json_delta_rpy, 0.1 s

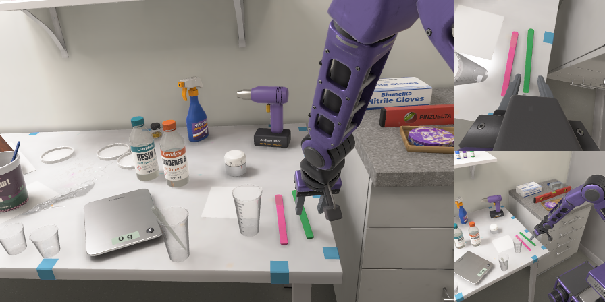R 521 234 56, 49 7 -87, 16 -99 1, 36. Camera -146 278 532, 88 17 -44, 15 -99 -8

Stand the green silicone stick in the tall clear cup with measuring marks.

{"arm": {"position": {"x": -0.9, "y": 0.1, "z": -5.0}}}
